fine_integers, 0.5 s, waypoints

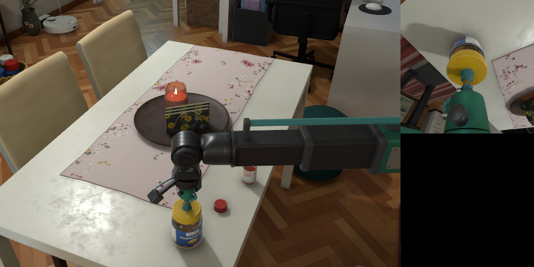R 745 302 854, 1 0 -100, 97 -24 1, 0. Camera 453 943 1607, 30 -75 -59, -93 -37 0
74475,30241,85387,24689,19403,144,0

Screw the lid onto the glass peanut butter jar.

74624,30362,84558,24936,19138,-5,4000
